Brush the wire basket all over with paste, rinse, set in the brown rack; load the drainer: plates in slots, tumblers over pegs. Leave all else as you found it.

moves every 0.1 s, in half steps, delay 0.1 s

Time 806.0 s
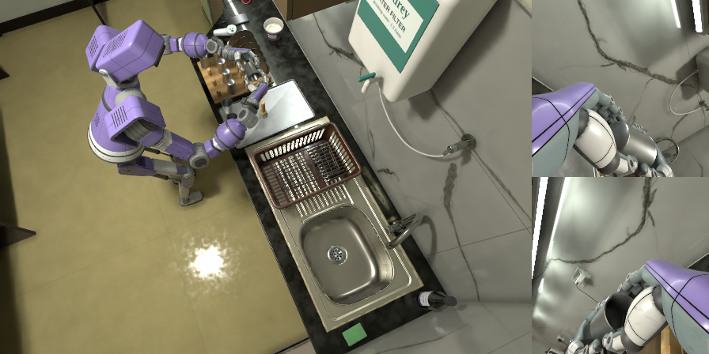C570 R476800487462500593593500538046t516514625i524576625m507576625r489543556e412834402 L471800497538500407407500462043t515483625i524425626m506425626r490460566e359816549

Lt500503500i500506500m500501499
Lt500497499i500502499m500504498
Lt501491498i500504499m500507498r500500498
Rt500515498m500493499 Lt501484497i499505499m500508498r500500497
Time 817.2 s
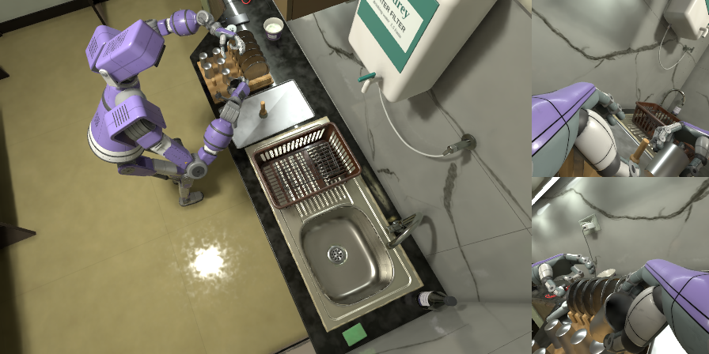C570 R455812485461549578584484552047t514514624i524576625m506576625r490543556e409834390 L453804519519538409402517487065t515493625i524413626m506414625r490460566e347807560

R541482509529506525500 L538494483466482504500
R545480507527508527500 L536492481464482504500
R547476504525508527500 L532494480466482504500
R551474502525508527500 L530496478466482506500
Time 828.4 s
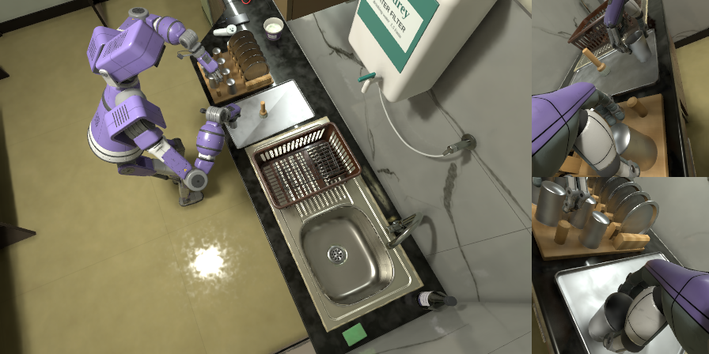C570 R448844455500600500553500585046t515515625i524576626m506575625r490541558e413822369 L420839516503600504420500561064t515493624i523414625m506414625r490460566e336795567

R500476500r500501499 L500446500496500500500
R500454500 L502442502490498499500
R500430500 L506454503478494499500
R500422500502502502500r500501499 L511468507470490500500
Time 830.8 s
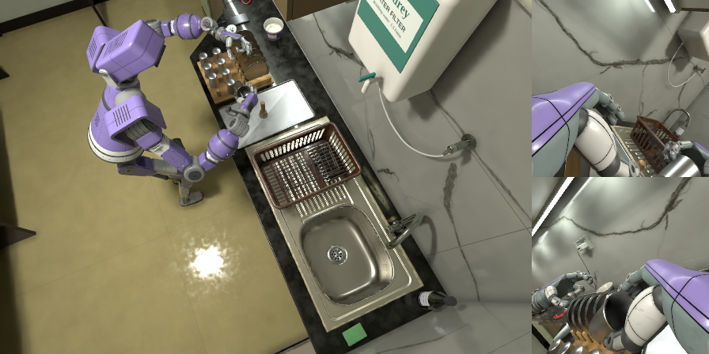C570 R465808474459532586587484547046t515515625i524576626m506575625r490543556e408834388 L461801515528524407404514474064t515493624i523414625m507414625r490460566e351806559

R540480543524510527500 L519496488465484506500
R537480542524508527500 L516498482468488506500
R535478540522508528500 L517500472474490505500
R530480533517506522500 L519502459482492504500
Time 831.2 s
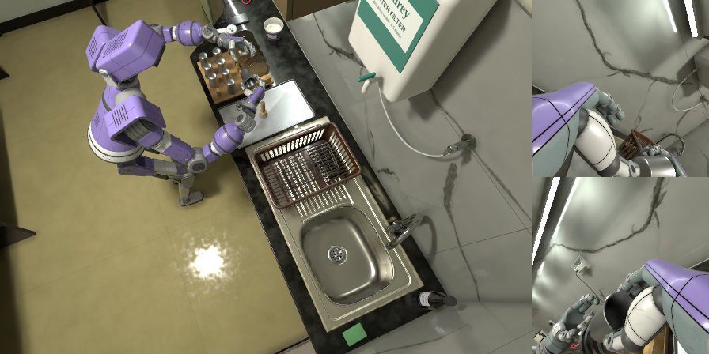C570 R473802484460507591591496540046t515514625i524576626m506575625r490543556e411835399 L465800511537503407407502463064t515493624i523414625m507414625r490460566e352810557

R519488520510504515500 L522500451492496501500e526490497
R509494509505504507500 L522500451
L518500453
L514500464
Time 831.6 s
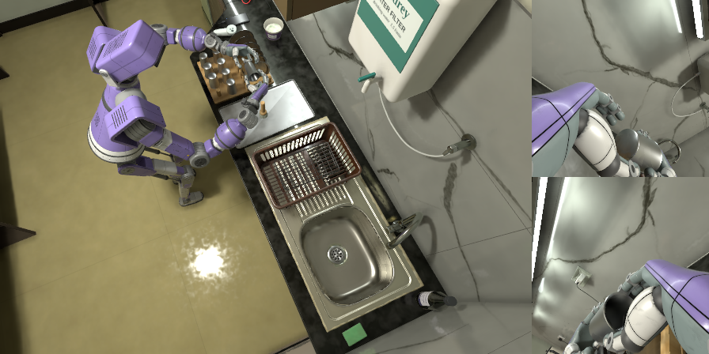C570 R476800486462500593593500538046t515514625i524576626m506575625r490543556e411834403 L470800501538500408408500462064t515493624i523414625m507414625r490460566e358808556

L509500477
L506500487
hold
hold
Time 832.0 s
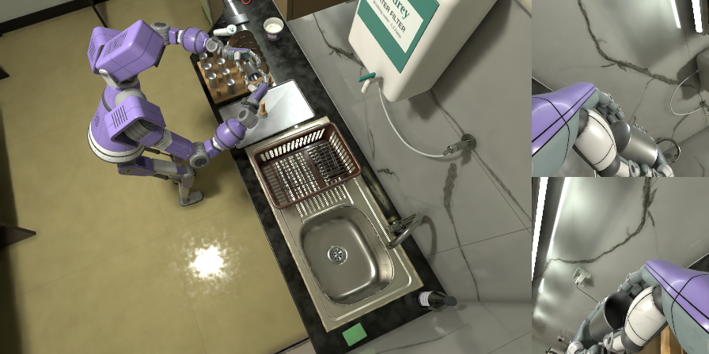C570 R476800486462500593593500538046t515514625i524576626m506575625r490543556e411834403 L471800497538500408408500462064t515493624i523414625m507414625r490460566e360806556

hold
Lt500494500i500506500m500506500
Lt500489500i500511500m500511500
Lt500488500i500512500m500512500
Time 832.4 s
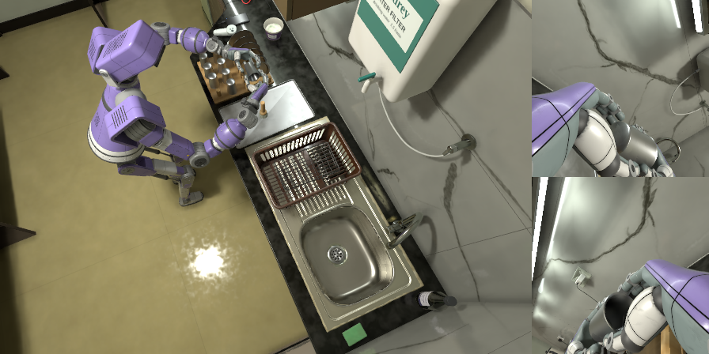C570 R476800486462500593593500538046t515514625i524576626m506575625r490543556e411834403 L471800497538500408408500462054t515488624i523419625m507419626r490460566e360806556

Lt500489500i500512500m500512500
Lt500502500i500505500m500506500
Lt500501500i501500500m500501500
Lt501494499i500501499m499502499r500500499
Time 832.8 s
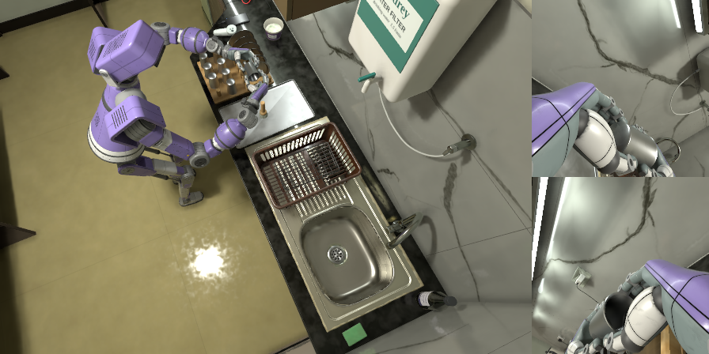C570 R476800486462500593593500538046t515514625i524576626m506575625r490543556e411834403 L471800497538500408408500462044t515485625i524427626m507427626r490460566e360806556

Lt501487498i500504499m499504498r500500497
Lt501484498i499507499m500506498
Lt501486498m500506498r500500497
L500500500t501485498i499508499m500508498r500500497
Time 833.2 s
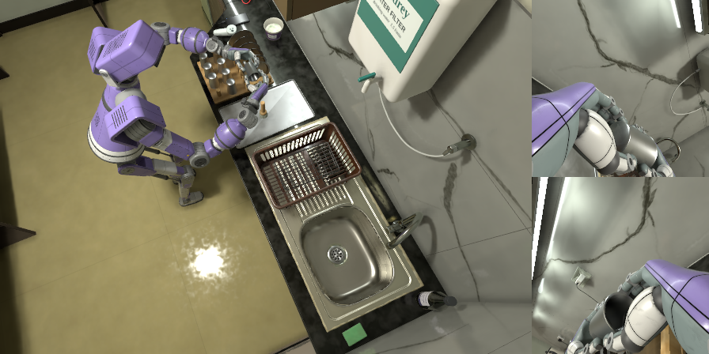C570 R476800486462500593593500538046t515514625i524576626m506575625r490543556e411834403 L471800497538500408408500462040t515482624i524427625m506427625r490459563e360806556

hold
Lr500500497
Lr500499497
hold
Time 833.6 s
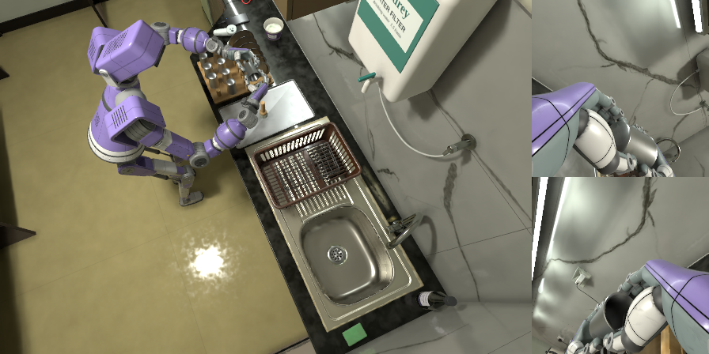C570 R476800486462500593593500538046t515514625i524576626m506575625r490543556e411834403 L471800497538500408408500462040t515483624i524428625m506428625r490459559e360806556

Lr500499497
hold
hold
Lm500507498r500499499
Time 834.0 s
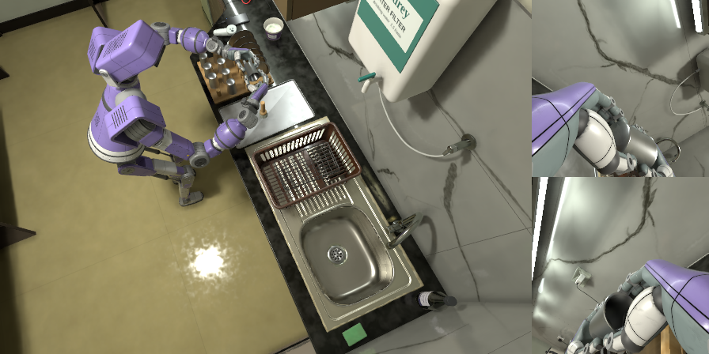C570 R476800486462500593593500538046t515514625i524576626m506575625r490543556e411834403 L471800497538500408408500462040t515483624i524428625m506428625r490458557e360806556

hold
hold
Rt501508499i500496499m500497499
Rt501500500i500499500m500499500
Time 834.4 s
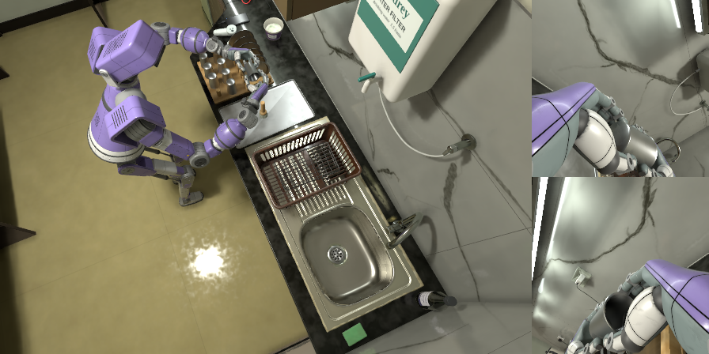C570 R476800486462500593593500538046t515514625i524576626m506575625r490543556e411834403 L471800497538500408408500462040t515483624i524428625m506428625r490457556e360806556

Rt500499500i500501500m500501500
Rt500499500i500502500m500502500
Rt500498500i500502500m500503500
Rt500498500i500503500m500503500
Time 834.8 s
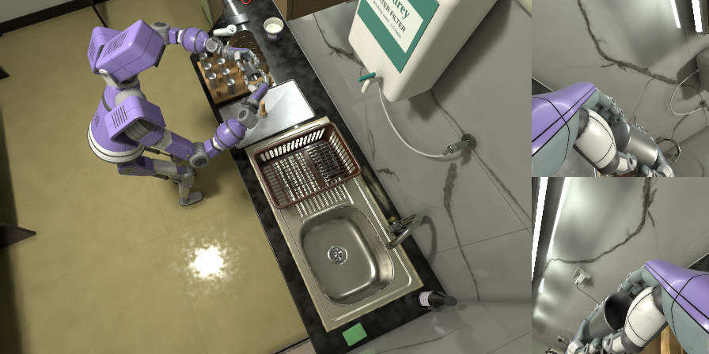C570 R476800486462500593593500538051t515512625i524579626m506577625r490543556e411834403 L471800497538500408408500462040t515483624i524428625m506428625r490457556e360806556

Rt500492500i500509500m500509500r500499504
Ri500509500m500510500r500498506
Rt500495500r500497507
Rr500499505
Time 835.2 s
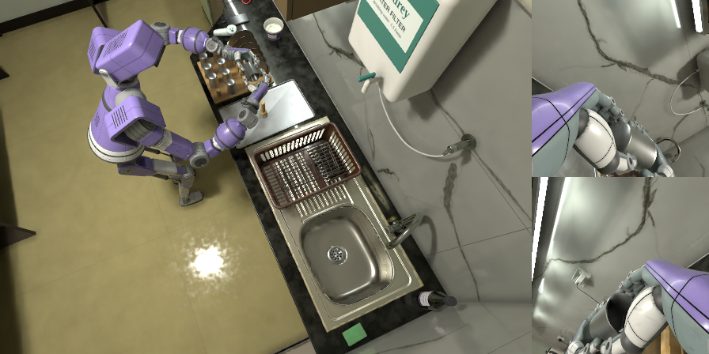C570 R476800486462500593593500538067t515505625i524587626m506587625r490541561e411834403 L471800497538500408408500462040t515483624i524428625m506428625r490457556e360806556

Rr500499504 Lt500485497
Rr500500503
R502500498
R505500489
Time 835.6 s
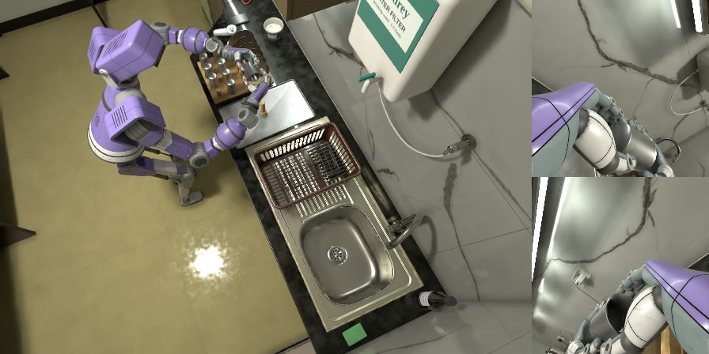C570 R476800486462500593593500538068t515505625i524588626m506588625r490540566e411834403 L471800497538500408408500462040t514483624i524428625m506428625r490457556e360806556

R509500475 L495500511
R513500458498498500500 L487500526502502500500
R509498442492496497500 L480500535508504499500
R500494432483496494500 L476502535518506498500
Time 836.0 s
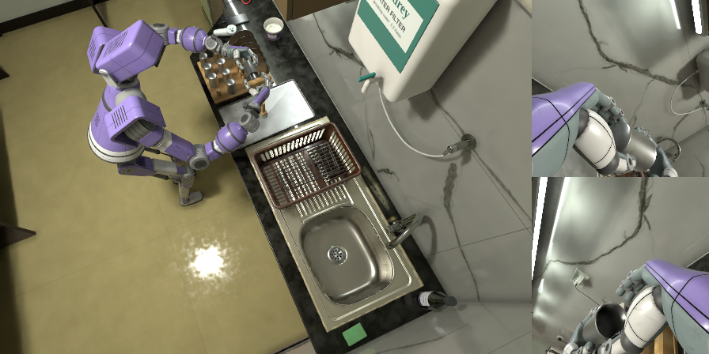C570 R478800478461503592592500539068t515505625i524588626m506588625r490540566e413833397 L469800502537503407407501463040t514483624i524428625m506428625r490457556e357808556

R489492425475494495500 L473502527528510497500
R482490420471492493500 L470502522534514496500
R478490422469490492500 L473502513536516496500
R481490424469490492500 L475506511536516496500
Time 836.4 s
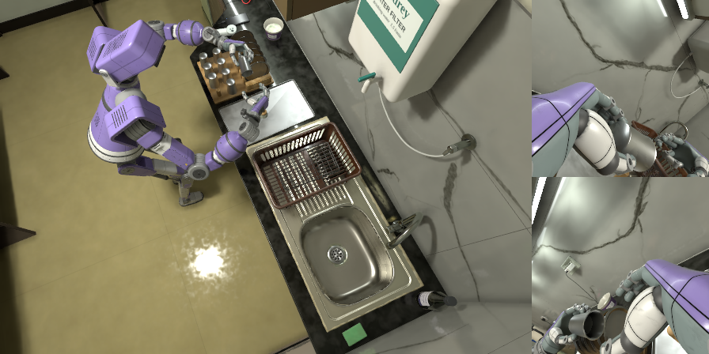C570 R474799461457524587590504543068t515505625i524588626m506588625r490540566e415827382 L463802507529524407404512473040t514483624i524428625m506428625r490457556e353804559

R484490435475492493500 L474506505534518496500e496472515
R486492453481494496500 L474506501534518496500e498472514
R493496473488496497500 L473508497536518496500
R497500490 L475512495534518498500
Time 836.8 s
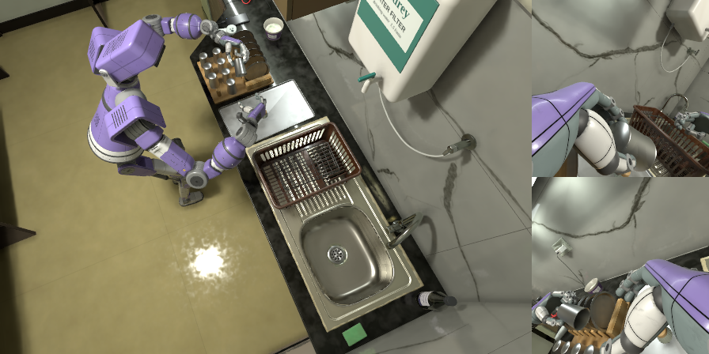C570 R471798450455538581588508546068t515505625i524588626m506588625r490540566e416822373 L456804507518547413403520490040t514483624i524428625m506428625r490457556e352799562

R500500498 L477510493534520498500
L474514489534520496500
L474514485534520496500
L472514483534520498500
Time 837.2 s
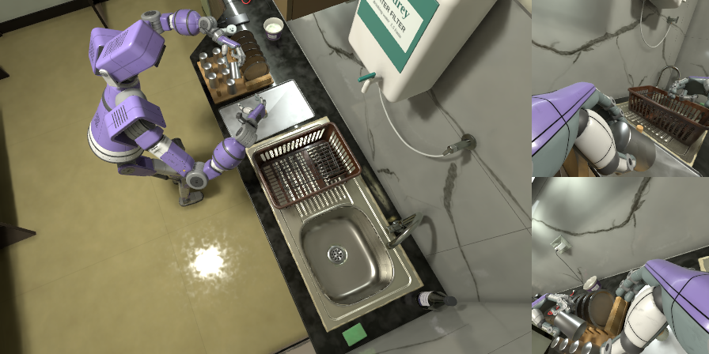C570 R471798450454538580588508546068t515505625i524588626m506588625r490540566e416822372 L451808506508567426403523510040t514483624i524428625m506428625r490457556e353795564

L472516483534520498500t502485497
L472516483534520496500
L472518481534520496500
L470518482534520498500
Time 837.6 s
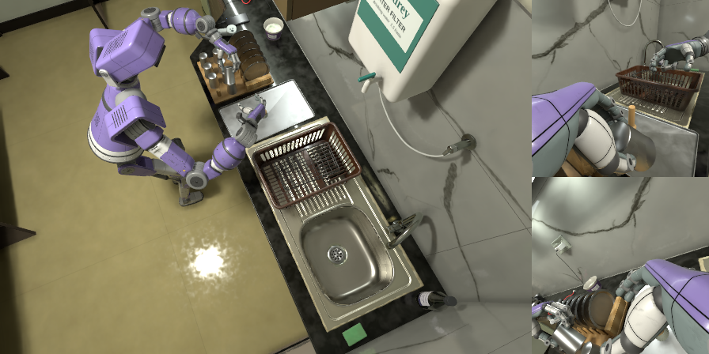C570 R471798450454538580588508546068t515505625i524588626m506588625r490540566e416822372 L444812503501583445407520530040t515483624i524428625m506428625r490457556e354792564

L468518482534520498500
L466518484534518496500
L464520486536516496500e501480506
L464520486536516496500e502480504
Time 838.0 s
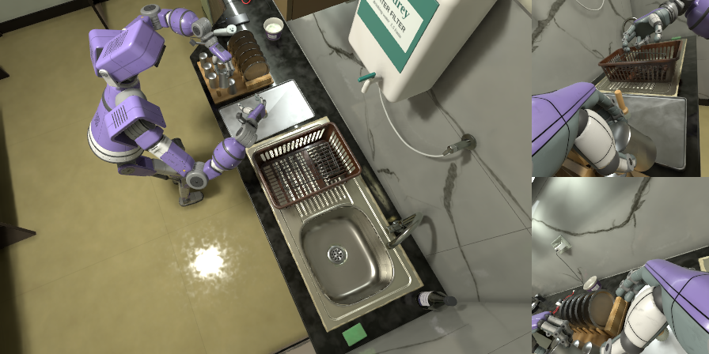C570 R471798450454538580588508546068t515505625i524588626m506588625r490540566e416822372 L437817500497595469412513546040t515483624i524428625m506428625r490457556e355788565

L462522489534518496500e500484504
L461522491534516496500
L463522494532514496500
L471514495524510495500
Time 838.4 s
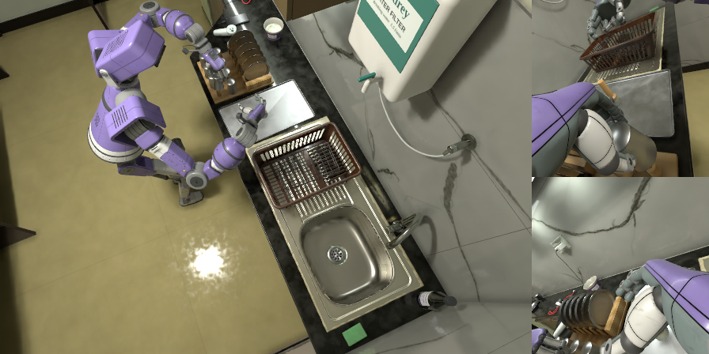C570 R471798450454538580588508546068t515505625i524588626m506588625r490540566e416822372 L428822499499600494419503558040t515483624i524428625m506428625r490457556e355786566

L484508498514506498500
hold
hold
L500500500
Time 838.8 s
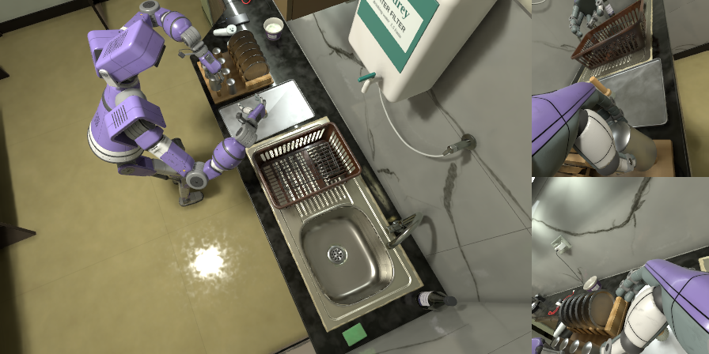C570 R471798450454538580588508546068t515505625i524588626m506588625r490540566e416822372 L426823499500600500420500561040t515483624i524428625m506428625r490457556e355785566

hold
L500506500500500498500
L502518498501500496500
L501536496501500496500
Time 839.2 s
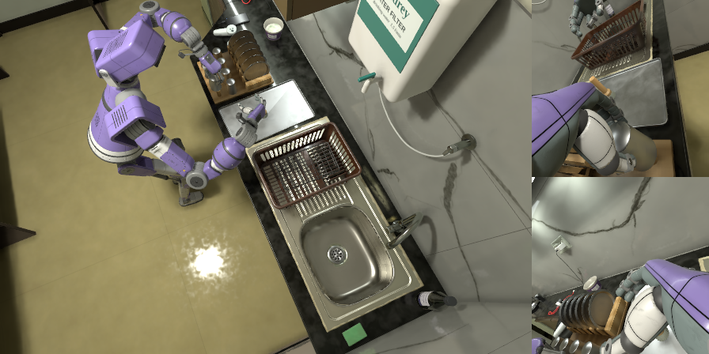C570 R471798450454538580588508546068t515505625i524588626m506588625r490540566e416822372 L426825499501600500420501561040t515483624i524428625m506428625r490457556e354786566

L501554496
L502562498500500498500
L500558500
L500544500
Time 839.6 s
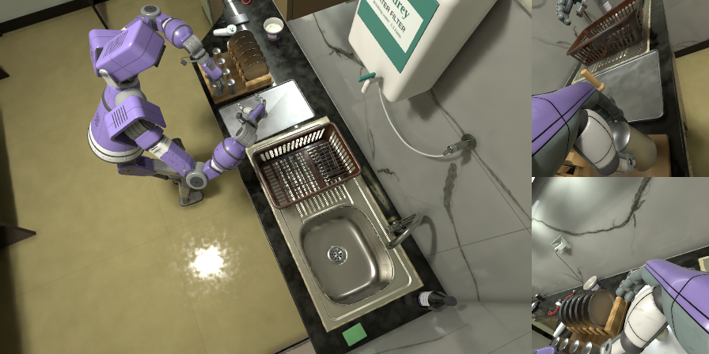C570 R471798450454538580588508546068t515505625i524588626m506588625r490540566e416822372 L427837499502600500421502561040t515483624i524428625m506428625r490457556e353792565

L500528500
L500514500
hold
hold
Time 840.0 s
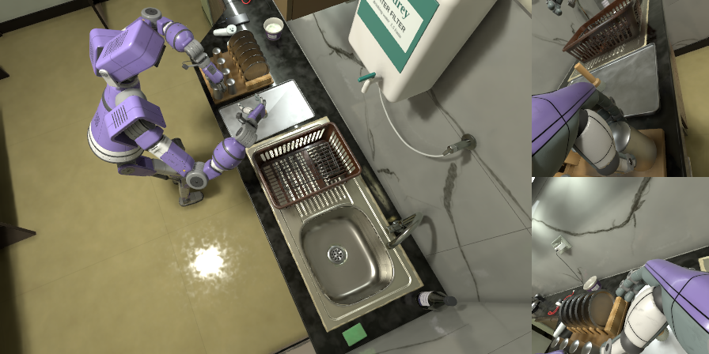C570 R471798450454538580588508546068t515505625i524588626m506588625r490540566e416822372 L427841499503600500421502561040t515483624i524428625m506428625r490457556e352794564

hold
Lt500492499i499504499m500503499
Lt499500500i500501500m500501500
Lt500501500i500499500m500499500
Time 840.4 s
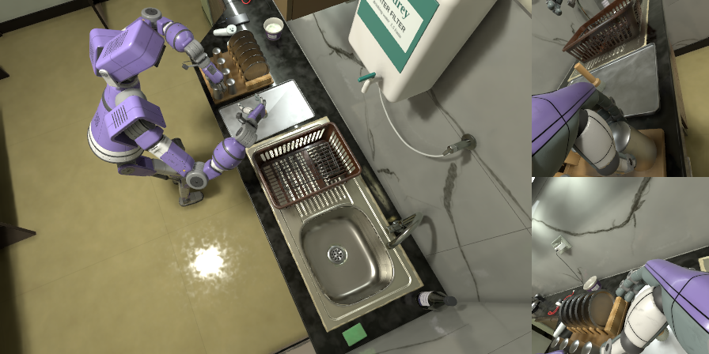C570 R471798450454538580588508546068t515505625i524588626m506588625r490540566e416822372 L427841499503600500421502561041t514483624i524427625m506427625r490457556e352794564

Lt500501500i500498500m500498500
Lt501501500i500497500m500497500
Lt500502500i500497500m500497500
Lt500508500i500491500m500491500r500501504
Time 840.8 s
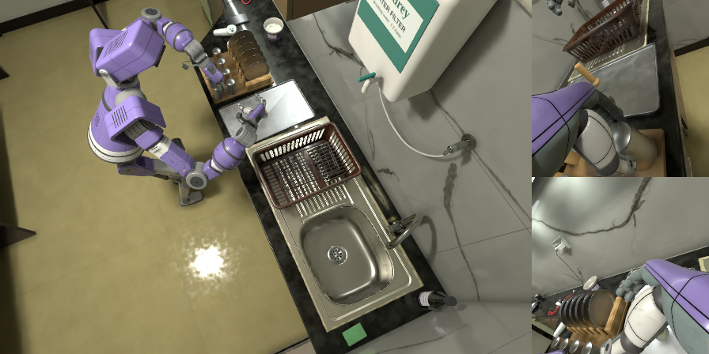C570 R471798450454538580588508546068t515505625i524588626m506588625r490540566e416822372 L427841499503600500421502561046t515485624i524425626m506424625r490457556e352794564

Lt500509500i500489500m500489500r500501505
Lt500506500r500501505
Lm500496500r500501505
Lr500501505
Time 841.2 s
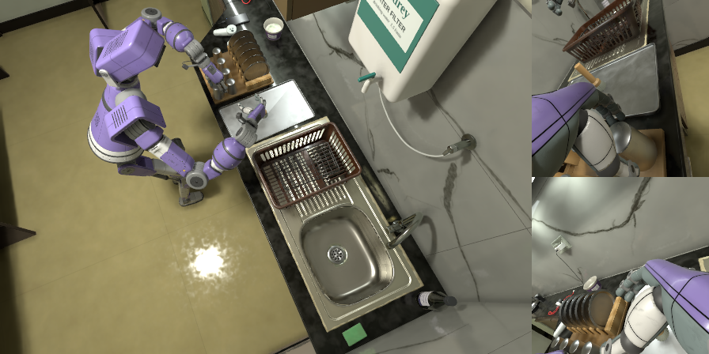C570 R471798450454538580588508546068t515505625i524588626m506588625r490540566e416822372 L427841499503600500421502561064t514493624i524414626m506414625r490459562e352794564

hold
hold
hold
L500496500
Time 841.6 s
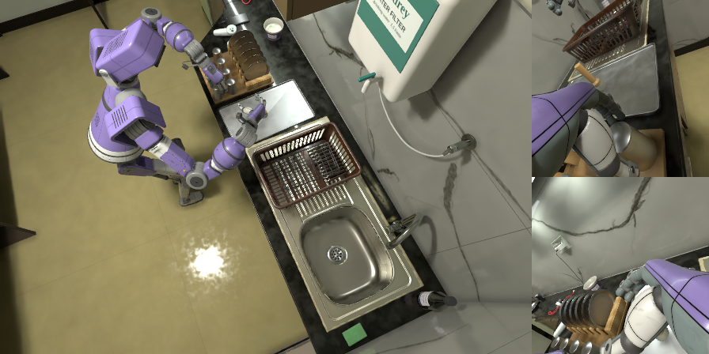C570 R471798450454538580588508546068t515505625i524588626m506588625r490540566e416822372 L427841499503600500421502561064t514493624i524414626m506414626r490459565e352794564

L500488500
L500468502
L499444504
L495428511
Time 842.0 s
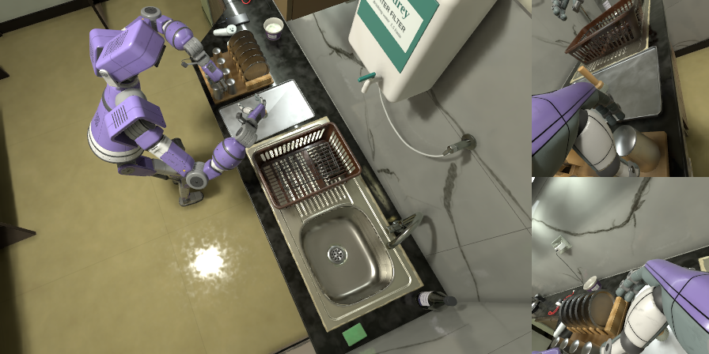C570 R471798450454538580588508546068t515505625i524588626m506588625r490540566e416822372 L427834499503600500420502561064t514493624i524414626m506414626r490459565e352791565

L491418523e488454516
L486412536e480448517
L481412543
L479412545
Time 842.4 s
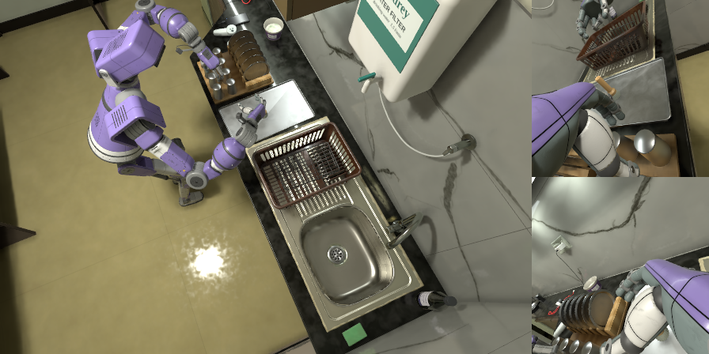C570 R471798450454538580588508546068t515505625i524588626m506588625r490540566e416822372 L424815506503600500420502561064t514493624i524414626m506414626r490459565e348781569

L481414545
L485426538
L490446529
L494470517
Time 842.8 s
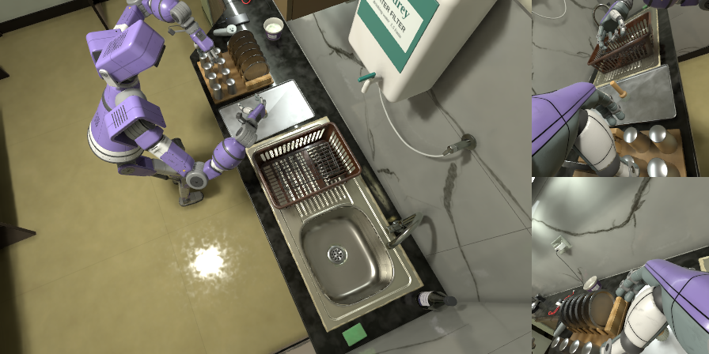C570 R471798450454538581588508546068t515505625i524588626m506588625r490540566e416822372 L420800514503600500421502561064t514493624i524414626m506414626r490459565e343775570

hold
L500498502
hold
L500500500
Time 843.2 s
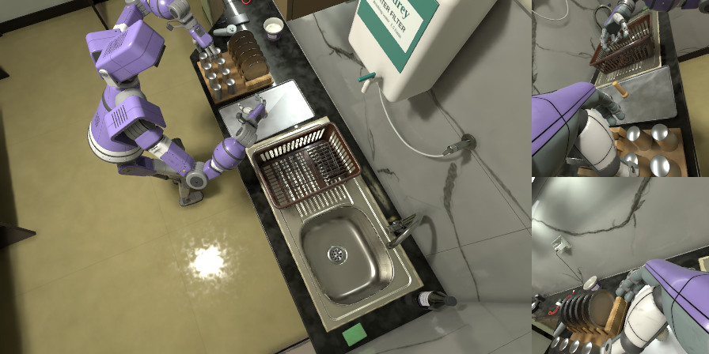C570 R471798450454538580588508546068t515505625i524588626m506588625r490540566e416822372 L420798515503600500421502561064t514493624i524414626m506414626r490459565e343774570

hold
hold
hold
hold
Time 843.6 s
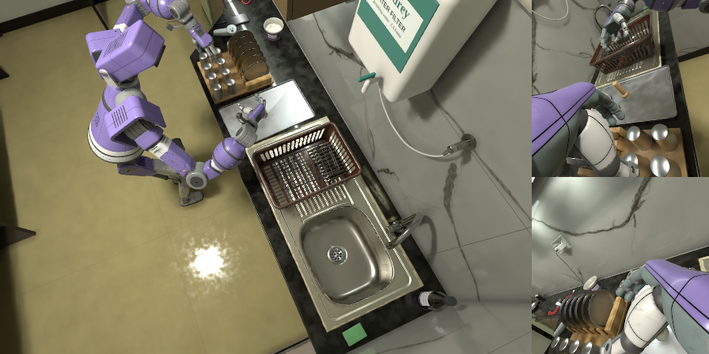C570 R471798450454538580588508546068t515505625i524588626m506588625r490540566e416822372 L420798515503600501421502561064t514493624i524414626m506414626r490459565e343774570

hold
hold
hold
hold
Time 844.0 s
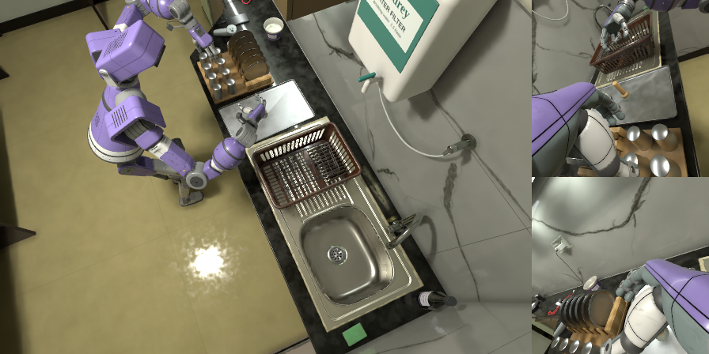C570 R471798450454538580588508546068t515505625i524588626m506588625r490540566e416822372 L420798515503600501421502561064t514493624i524414626m506414626r490459565e343774570

hold
hold
hold
hold
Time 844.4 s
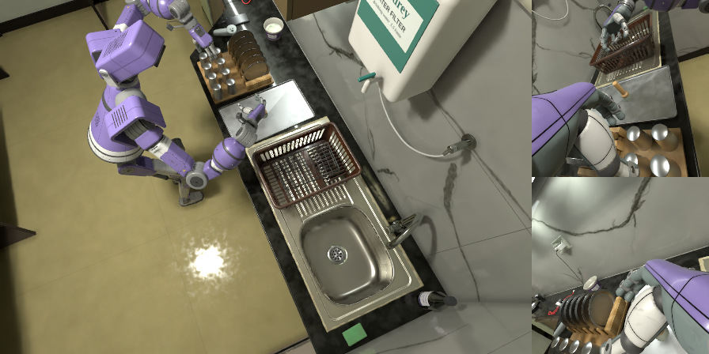C570 R471798450454538580588508546068t515505625i524588626m506588625r490540566e416822372 L420798515502600501421502561064t514493624i524414626m506414626r490459565e343774570

done
